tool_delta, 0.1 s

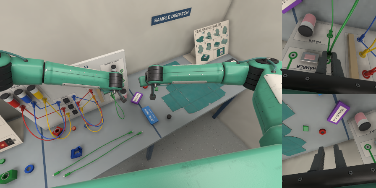R 33 561 529, -14 83 55, -97 0 -25, 22. L -175 588 506, -28 82 49, -87 0 -49, 10. Base. Camera 759, 0 78 63, 100 0 0

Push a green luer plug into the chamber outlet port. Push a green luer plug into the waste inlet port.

R500500500 L496499502500500500490
